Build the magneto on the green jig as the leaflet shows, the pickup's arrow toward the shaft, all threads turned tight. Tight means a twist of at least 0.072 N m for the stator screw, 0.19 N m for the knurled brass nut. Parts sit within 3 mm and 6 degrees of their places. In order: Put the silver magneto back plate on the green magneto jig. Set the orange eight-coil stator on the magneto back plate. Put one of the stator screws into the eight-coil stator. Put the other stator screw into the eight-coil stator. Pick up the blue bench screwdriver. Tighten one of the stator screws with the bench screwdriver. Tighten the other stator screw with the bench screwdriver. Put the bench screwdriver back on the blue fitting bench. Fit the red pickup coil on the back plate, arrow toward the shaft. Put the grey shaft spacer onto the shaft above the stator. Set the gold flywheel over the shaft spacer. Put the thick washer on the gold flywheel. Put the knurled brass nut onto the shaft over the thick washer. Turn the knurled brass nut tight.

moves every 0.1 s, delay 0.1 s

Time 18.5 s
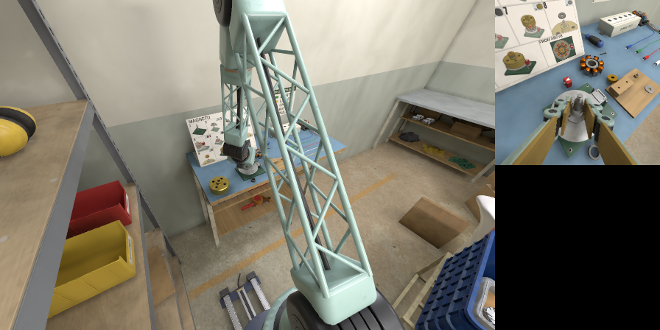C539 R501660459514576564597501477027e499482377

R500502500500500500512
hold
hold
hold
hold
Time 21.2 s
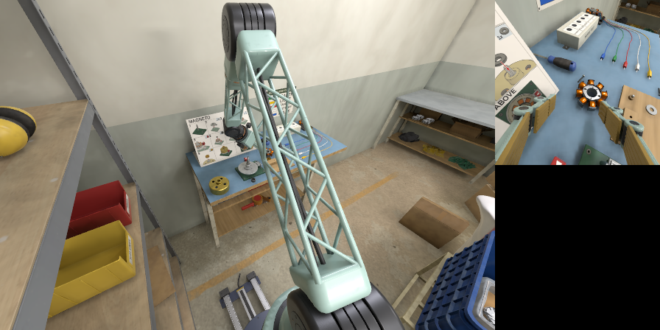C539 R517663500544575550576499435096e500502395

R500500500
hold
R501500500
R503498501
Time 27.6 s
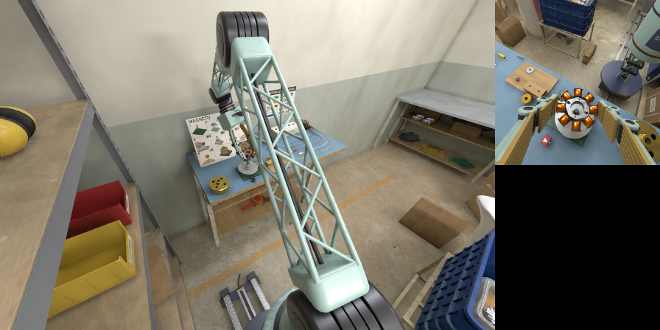C539 R500640461543583466438500421087e496505396

hold
R500500500
R500503500
R500509499
R500514499
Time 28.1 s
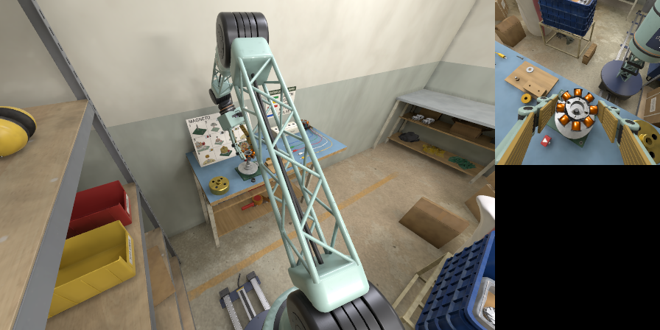C539 R501643461543583466438500422087e496506397

R500517500
R500519500
R500519500
R500518500
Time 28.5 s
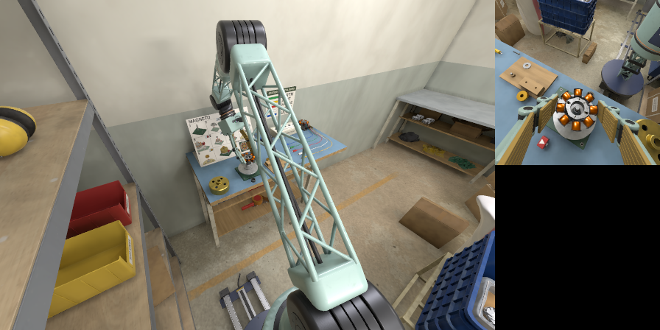C539 R501650460543583465438500422087e495510399

R499517500
R500517500
R500515500
R500513500
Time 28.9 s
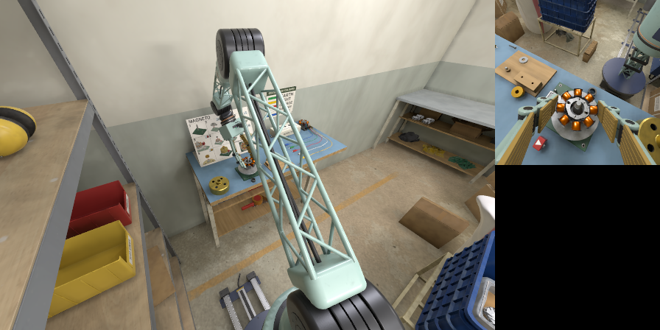C539 R501658461543583465438500421087e494515402

R499509500
R500505500
R500501500
hold
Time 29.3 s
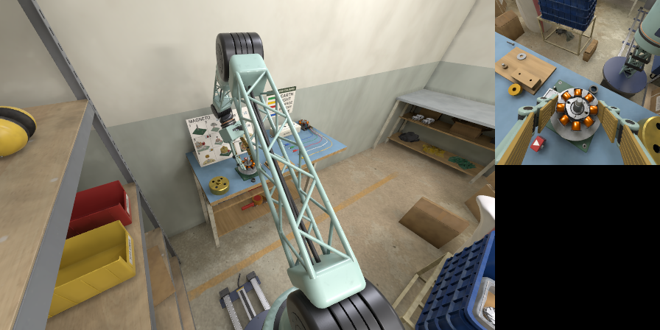C539 R501660461543583466438500421087e494516402

hold
R499500501
R499501501
hold
R499501500
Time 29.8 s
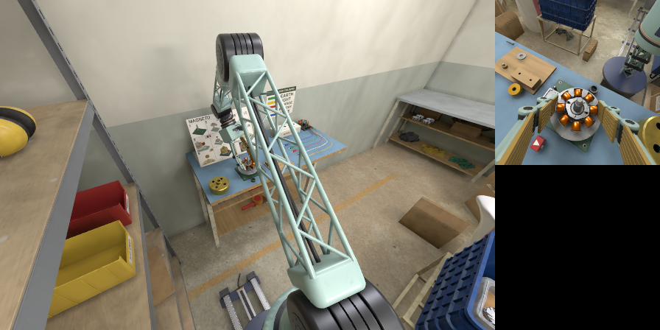C539 R500660461543583466438500421087e494516403

R499501499
hold
R500501499
R501501499
R502501500
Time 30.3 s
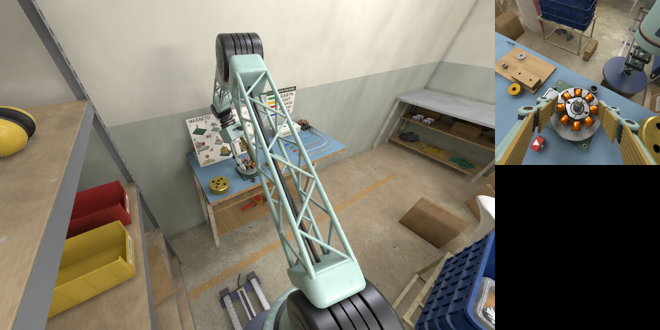C539 R500660461543583466438500421087e494516402

hold
R501501501
R500501501
R499501501
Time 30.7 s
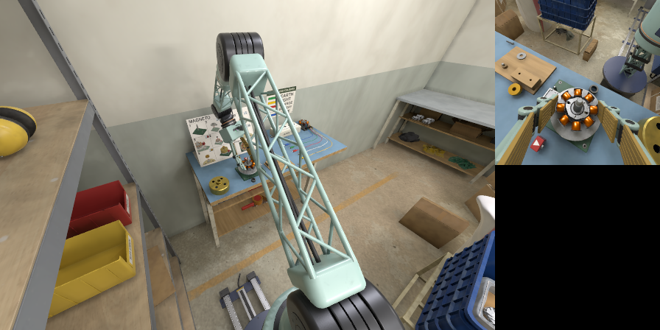C539 R501660461543583466438500422087e494516402

hold
hold
R500501500
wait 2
R500502500500500500511
hold
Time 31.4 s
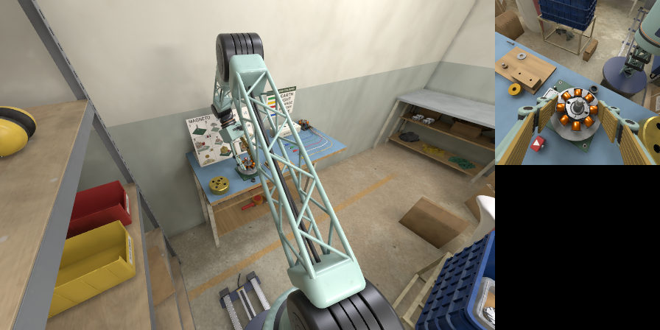C539 R501660461543583466438500421087e494516403

hold
hold
hold
hold
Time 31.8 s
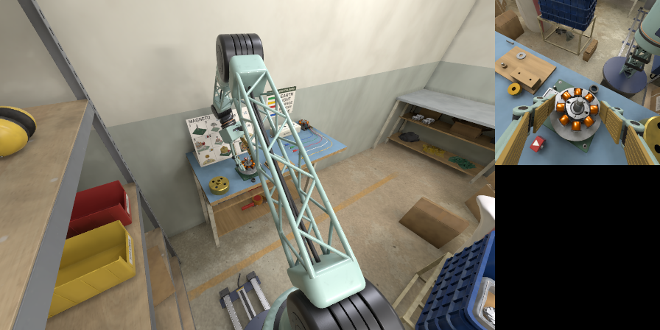C539 R501661461543583466438500421098e494517403

R500495500
R500488500
R500475500
R500465500500500501500
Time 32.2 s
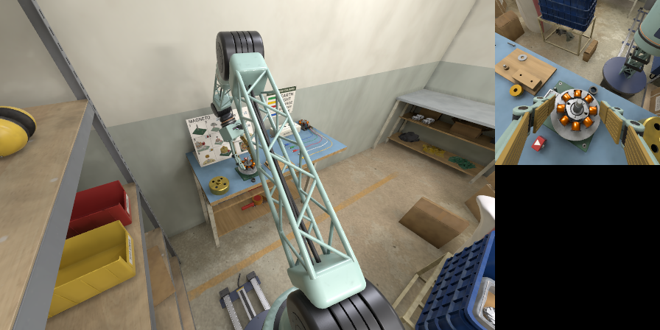C539 R501656461543583466438500421098e495513401

R502458503500498502500
R506457509501496503460
R513465520501493506460
R520475530501488510460
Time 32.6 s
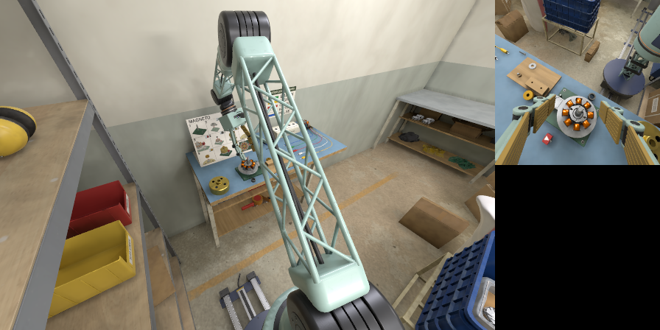C539 R504638466539587471445497417094e499503396

R526487539502484514500
R529495544503482516460
R531498547505481517460
R531500548505481518460
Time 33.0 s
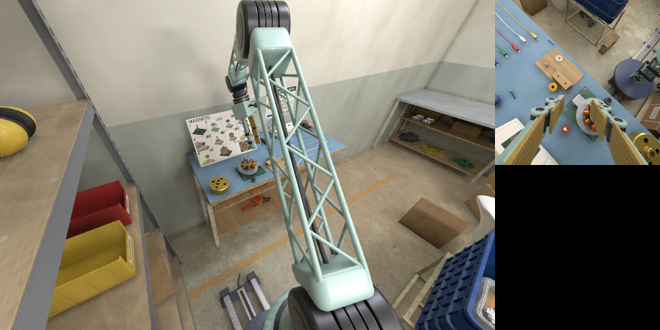C539 R514635482527594480466490406056e513500397

R531500547505481518500
R531501548505481518500
R530504547506481517500
R529508545506482517500
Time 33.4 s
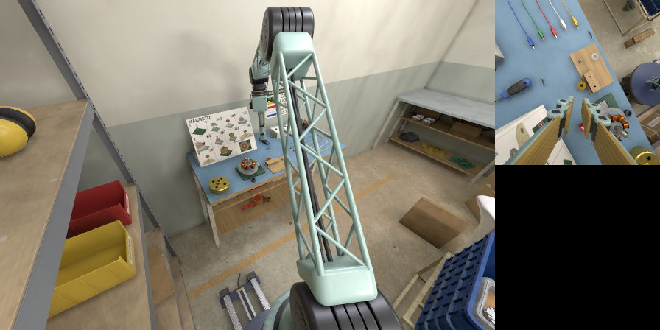C539 R527635502507599489496489401019e530505403

R525519539505484515500
R522530533504487513500
R516541527504489510500
R514547524504491509500
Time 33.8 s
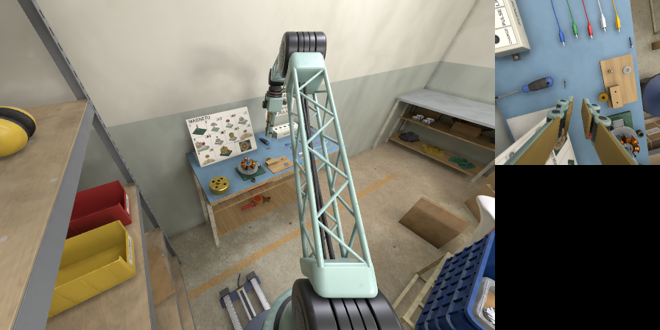C539 R536646516490599492518494402019e542520412

R512549521504492508500
R511546518503493507500
R508534513503495505500
R505523509503497504500
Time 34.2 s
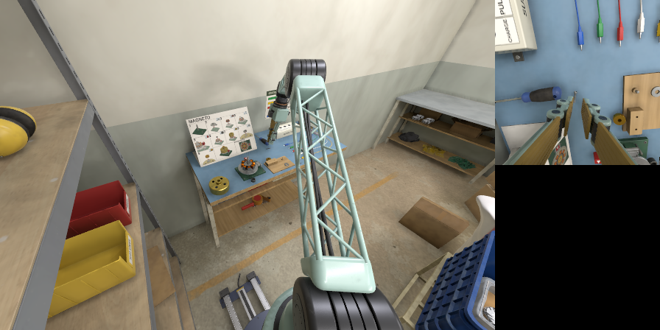C539 R541664523481598492529498404019e550538419

R502510504
hold
hold
hold
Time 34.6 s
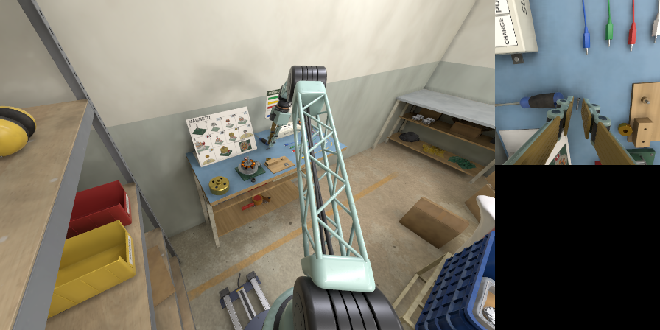C539 R542666524480598494529500404019e551539420

R499505500
R499509499
R498513499
R498514498
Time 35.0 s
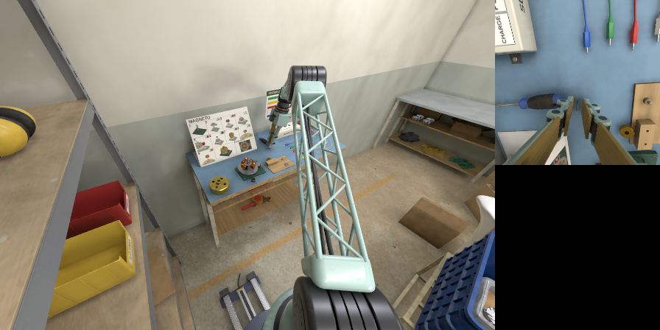C539 R541669524480598494529500404020e551540421

R498512499
R499507500
R500502500
hold
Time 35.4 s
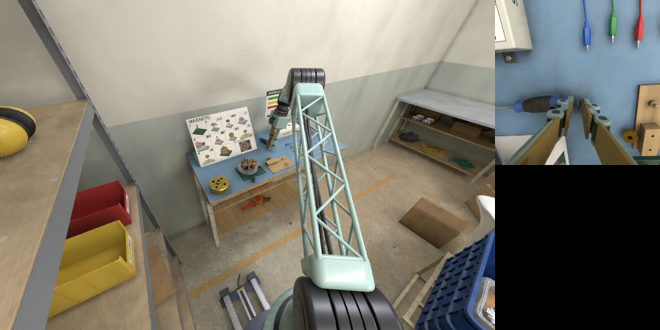C539 R541672524480598494529500404020e551541421

R500502500500500500490
R500502500500500500480
hold
hold
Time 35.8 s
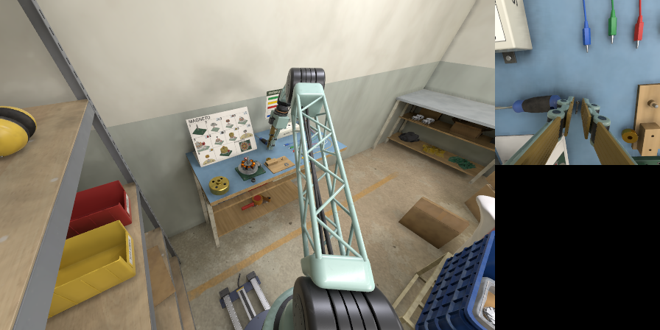C539 R541672524480598494529500404008e550541421

hold
hold
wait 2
R500495500
R499489499500500499500
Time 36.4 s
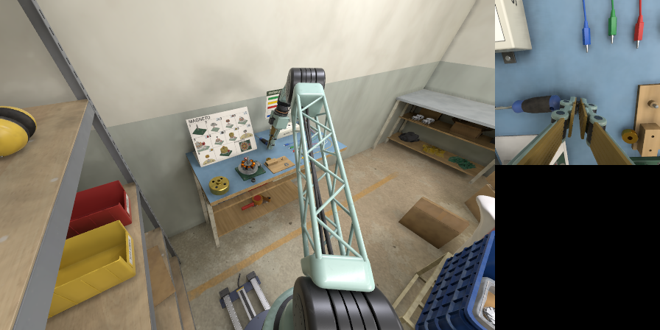C539 R541672523480598494529500404008e551541421

R494478493500501495500
R488473485501502490500
R480472474502503483500
R475473466502503477500
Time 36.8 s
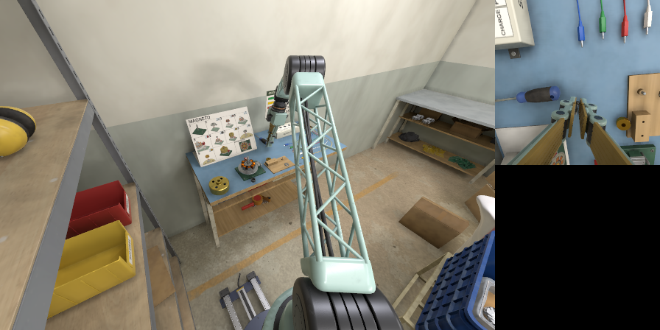C539 R535661516494600498525499403008e542525415

R470475461502503473500
R469475460501504471500
R468476459501505471500
R468476459501505472500
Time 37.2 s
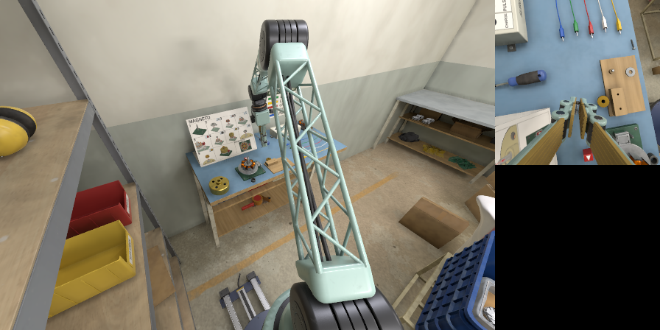C539 R524652501526596501520496402008e518506402

R469476460502504472500
R469475460501505472500
R469475460501505471500
R469475460502506471500
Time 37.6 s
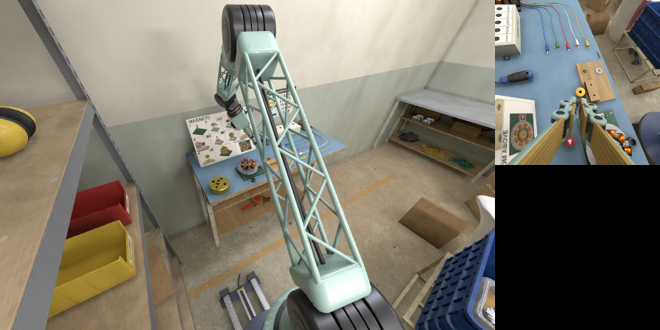C539 R512642485559581503512495401008e494502393

R469476459502506471500
R468476459502506471500
R469477461502506471500
R470480462502506472500
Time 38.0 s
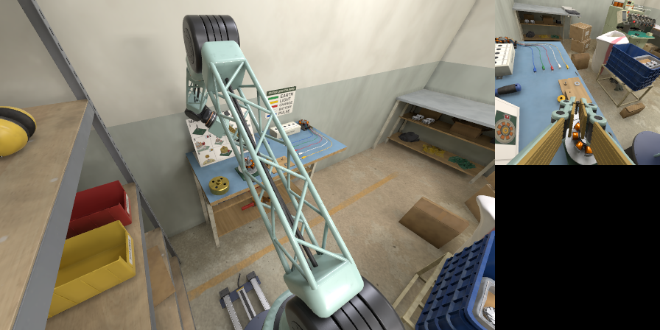C539 R497631466587550502503498400008e472510388

R475493469502505477500
R482509478501504483500
R491527488500503490500
R497540496
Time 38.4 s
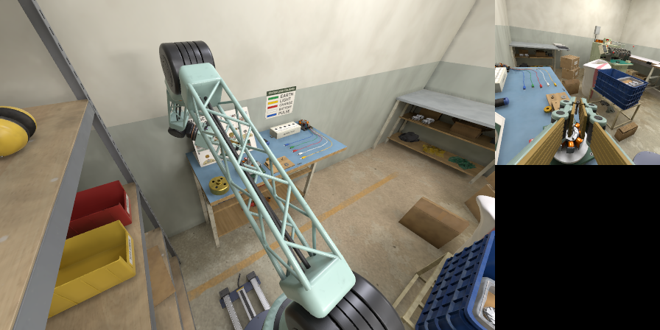C539 R491636458595532498499499400008e458524389

R500542499
R501538500
R500526500500499501500
R500516500
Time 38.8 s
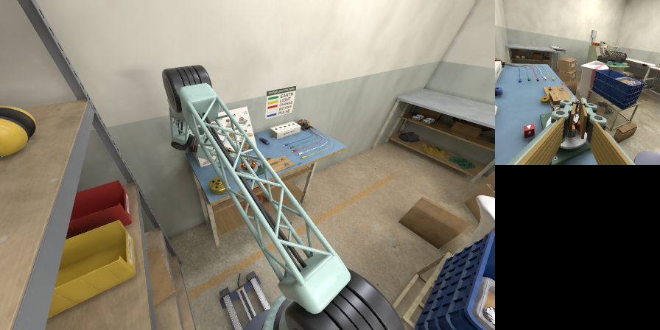C539 R491650458595530498498499400008e455537394

R500506500
R500502500
hold
hold
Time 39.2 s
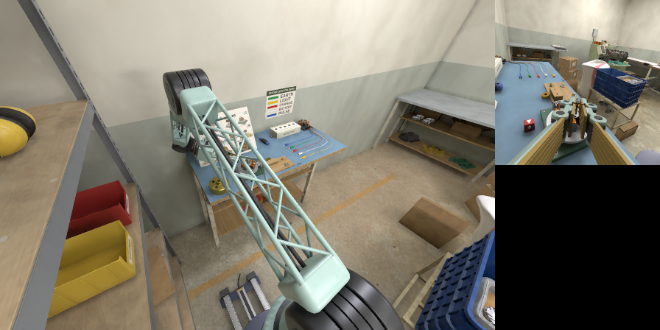C539 R491652458595531498499499400008e455537394

R501503500
R501506500
R501507501
R500506501
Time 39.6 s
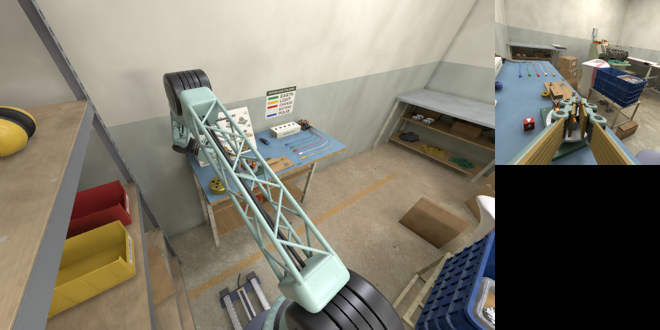C539 R491654458595531498499499400008e455539394

hold
hold
hold
R500502499
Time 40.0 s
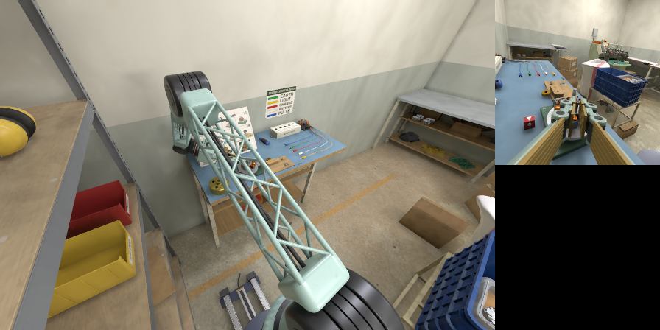C539 R491654458595531498499499400008e455539395

R500505499
R500504500
hold
hold
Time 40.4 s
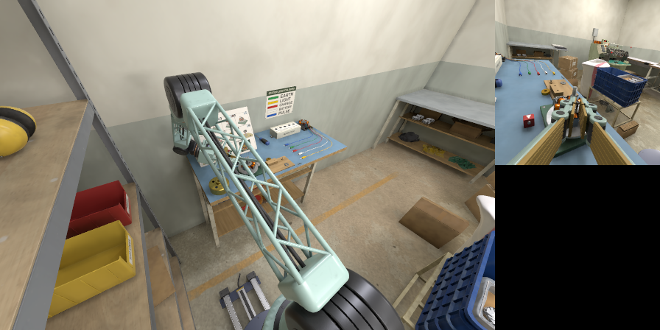C539 R491656458595531498499499400008e454540395

hold
R500500500500500500510
R500500500500500500508
hold
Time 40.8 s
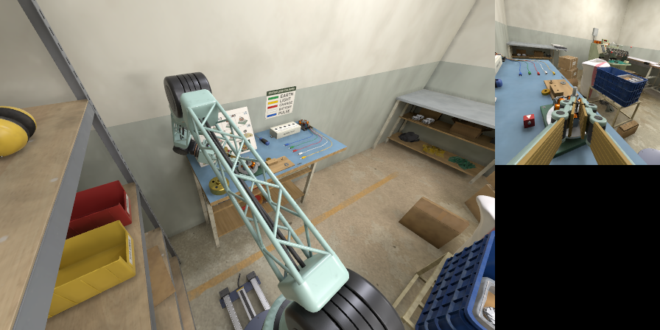C539 R491656458595531498499499400017e455540395

hold
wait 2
R498494500
R495487500
R494474500501500500500
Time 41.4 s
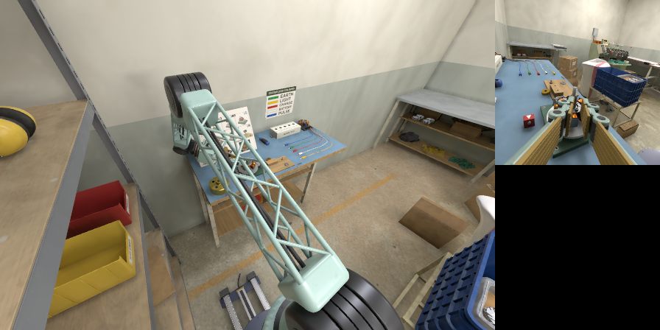C539 R491654458595531498499499400016e454538394

R497465501503502501504
R508464502510507503500
R522472505517512505500
R536484507525517506500
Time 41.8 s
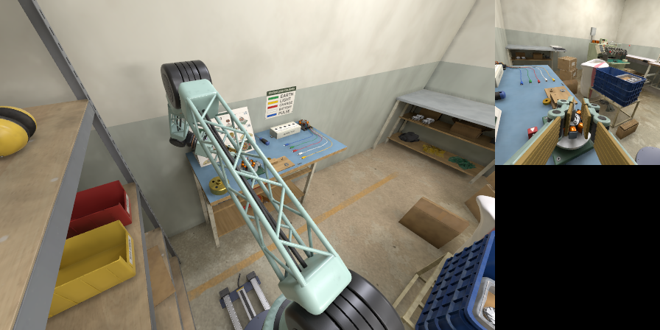C539 R492641459594535496493509401020e460527392

R543491508530521508500
R546496508533523509500
R546497509533523509500
R545499509533522510500
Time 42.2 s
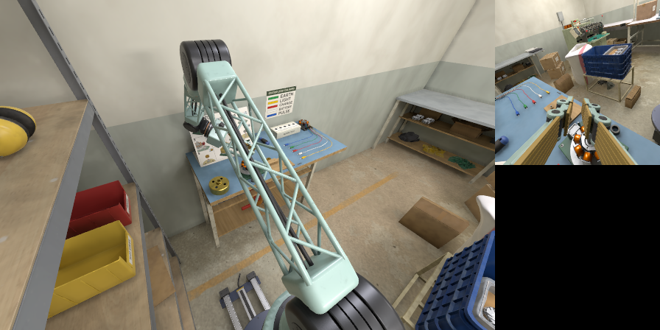C539 R512637462585550487458551425020e478515395

R545500509533522510500
R545500509534522510500
R545500510534522510500
R545499509534521510500
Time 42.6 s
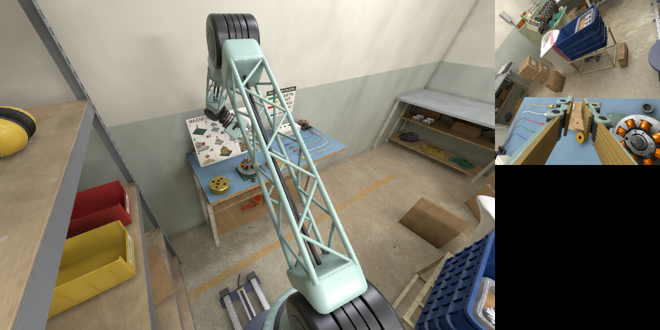C539 R531638466574567490433569473020e497501393

R545499509534521510500
R545500509534521510500
R544500509533521510500
R541503508531520509500
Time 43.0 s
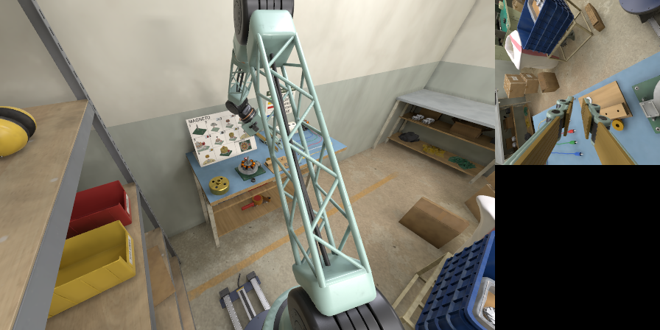C539 R550638470563578504425559529020e514487387

R539507508529518508500
R533516507525515507500
R528524506522513506500
R524531506519512505500
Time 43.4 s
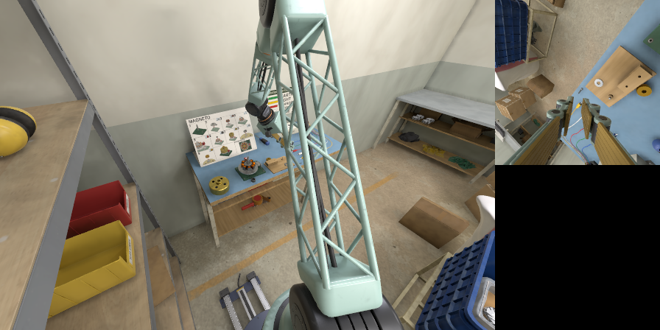C539 R565644473557580518432534564020e526483385

R522534505517511504500
R522534505516510503500
R521534504516509503500
R520532505516508504500
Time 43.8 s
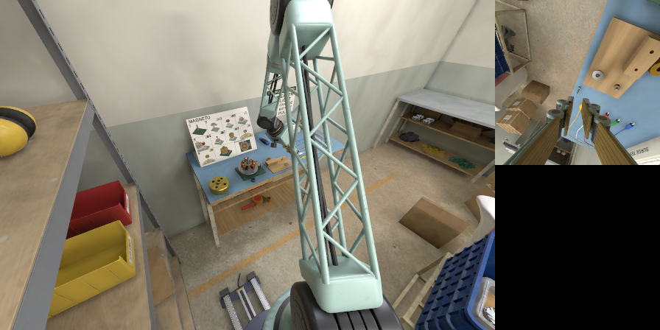C539 R573656475556578527441516579020e531490392

R515526503513507503500
R510518503508504502500
R504509502504502501500
hold
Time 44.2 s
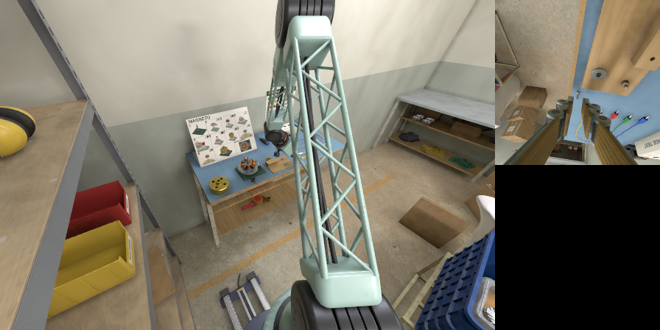C539 R579665476556576534448500586020e534495396

hold
hold
R502504501
R503508501500501499500
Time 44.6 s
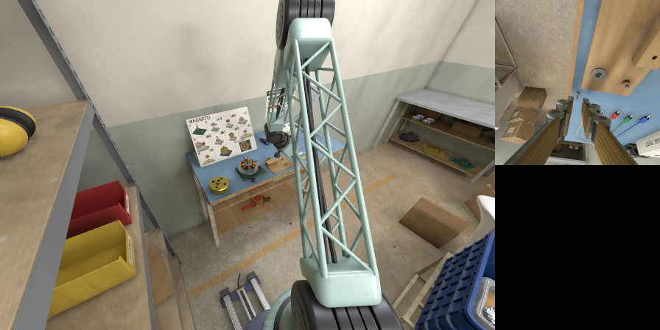C539 R579666476556576534449500586020e534496397

R504512502
R503513502500501500500
R503511501500501500500
R502508501
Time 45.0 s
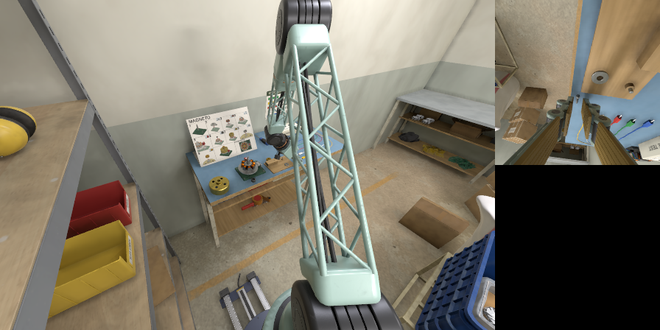C539 R581671477557576532450500587020e535500400

hold
hold
hold
R501502500500500500490
R501502500500500500490
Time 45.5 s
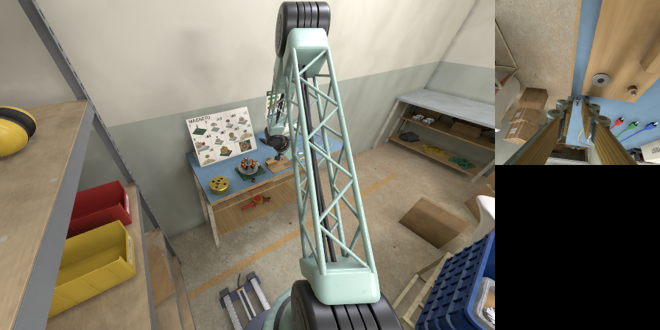C539 R581672477557575533450500587020e535501400

R501502501500500500490
R500502501500500500493
R500501501500500500495
hold
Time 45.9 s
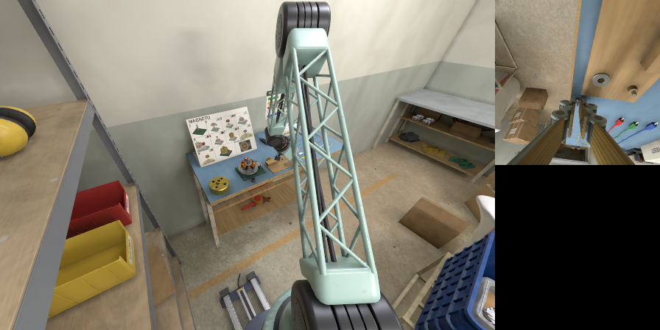C539 R581672477557575533450500587008e535501400

hold
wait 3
R500497500
R499491500499500501500
R494484499498499503500
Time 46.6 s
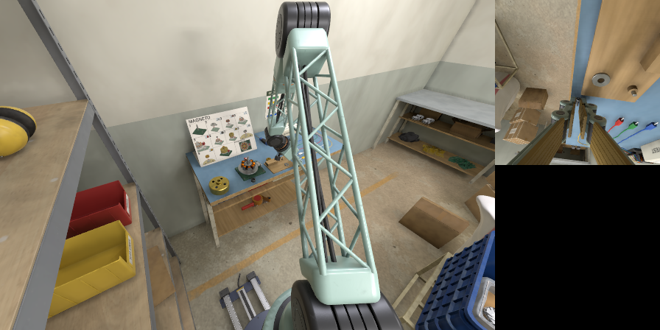C539 R581671477557575533450500587008e535499399

R489480498496499505500
R483483497493499508500
R479486497491499511500
R477490497491498513500
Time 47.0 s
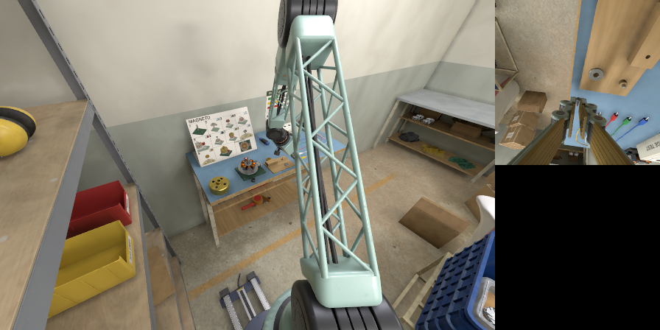C539 R575663476549583527449502586008e536491393

R477492497491498513500
R477495497492498512500
R477495498492498512500
R477494497492498512500
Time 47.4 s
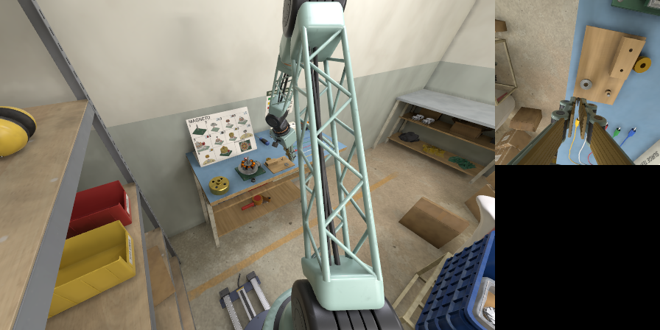C539 R566661475536591519446504584008e537487389

R477494497491498513500
R475495497490498514500
R473494496489498515500
R468492495487497518500
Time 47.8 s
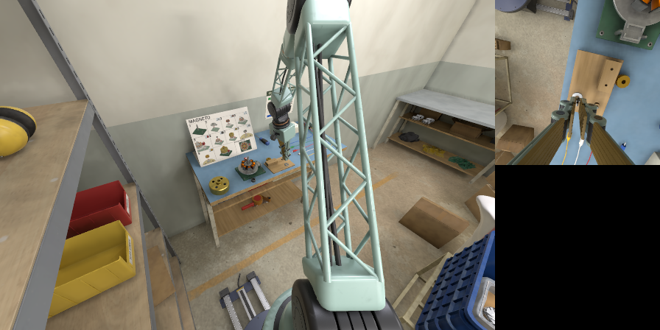C539 R556658474520598508443505582008e540487389

R462491495486497520500
R456490495484497523500
R452489494482497525500
R451487493481496527500
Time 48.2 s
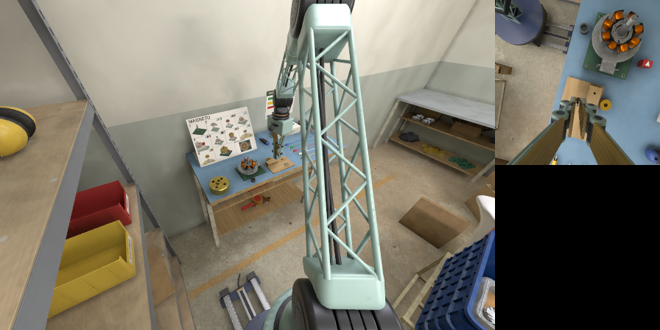C539 R540653471495599489438506579008e543492394

R450487493481496528500
R451488493481497527500
R454491494482497526500
R463497495485498522500
